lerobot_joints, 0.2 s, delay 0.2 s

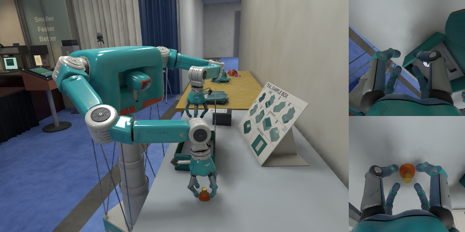R joints 59 28 -53 61 60 -82 -33, 571 -192 834, 7 3 -100, 32 95 5, 51, tips 0 -32 123, 33 0 123, 0 33 123, -32 0 124. L joints 63 46 -64 123 82 -99 -68, 331 168 941, -10 7 -99, 89 44 -6, 40, tips 0 27 123, 27 0 123, 0 -27 123, -26 0 123. Torso joints 485. Base. Camera 865 -736 1319, -56 76 -34, 81 58 -5
{"right_j1.pos": 58.7, "right_j2.pos": 27.6, "right_j3.pos": -53.3, "right_j4.pos": 61.4, "right_j5.pos": 60.1, "right_j6.pos": -82.4, "right_j7.pos": -32.9, "right_grip.pos": 41, "right_thumb_x.pos": 0.0, "right_thumb_y.pos": -31.9, "right_thumb_z.pos": 123.2, "right_index_x.pos": 33.0, "right_index_y.pos": 0.0, "right_index_z.pos": 123.3, "right_middle_x.pos": 0.0, "right_middle_y.pos": 33.0, "right_middle_z.pos": 123.3, "right_ring_x.pos": -31.8, "right_ring_y.pos": 0.0, "right_ring_z.pos": 123.5, "left_j1.pos": 62.9, "left_j2.pos": 46.5, "left_j3.pos": -63.6, "left_j4.pos": 122.7, "left_j5.pos": 81.7, "left_j6.pos": -99.4, "left_j7.pos": -67.8, "left_grip.pos": 32, "left_thumb_x.pos": 0.0, "left_thumb_y.pos": 26.6, "left_thumb_z.pos": 123.3, "left_index_x.pos": 26.7, "left_index_y.pos": 0.0, "left_index_z.pos": 123.3, "left_middle_x.pos": 0.0, "left_middle_y.pos": -26.5, "left_middle_z.pos": 123.3, "left_ring_x.pos": -26.5, "left_ring_y.pos": 0.0, "left_ring_z.pos": 123.1, "t1.pos": 485.0, "forward.pos": 0.0, "left.pos": 0.0, "turn_left.pos": 0.0}

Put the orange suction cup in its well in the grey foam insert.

{"right_j1.pos": 58.7, "right_j2.pos": 27.6, "right_j3.pos": -53.2, "right_j4.pos": 61.5, "right_j5.pos": 60.0, "right_j6.pos": -82.4, "right_j7.pos": -32.9, "right_grip.pos": 29, "right_thumb_x.pos": 0.0, "right_thumb_y.pos": -23.9, "right_thumb_z.pos": 123.1, "right_index_x.pos": 25.3, "right_index_y.pos": 0.0, "right_index_z.pos": 123.3, "right_middle_x.pos": 0.0, "right_middle_y.pos": 25.3, "right_middle_z.pos": 123.3, "right_ring_x.pos": -22.5, "right_ring_y.pos": 0.0, "right_ring_z.pos": 123.5, "left_j1.pos": 57.5, "left_j2.pos": 63.9, "left_j3.pos": -59.3, "left_j4.pos": 128.8, "left_j5.pos": 89.5, "left_j6.pos": -99.7, "left_j7.pos": -76.8, "left_grip.pos": 32, "left_thumb_x.pos": 0.0, "left_thumb_y.pos": 26.9, "left_thumb_z.pos": 123.2, "left_index_x.pos": 26.8, "left_index_y.pos": 0.0, "left_index_z.pos": 123.3, "left_middle_x.pos": 0.0, "left_middle_y.pos": -26.6, "left_middle_z.pos": 123.2, "left_ring_x.pos": -26.6, "left_ring_y.pos": 0.0, "left_ring_z.pos": 123.0, "t1.pos": 484.9, "forward.pos": 0.0, "left.pos": 0.0, "turn_left.pos": 0.0}
